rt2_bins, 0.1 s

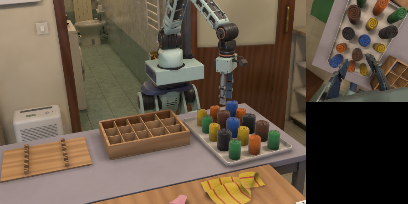R 535 77 156, 0 0 -100, 69 -73 0, 64. Base. Camera 1948 -633 801, -89 24 -39, 28 96 -5

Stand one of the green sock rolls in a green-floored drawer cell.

0 144 123 126 131 124 120 138 128 128 128
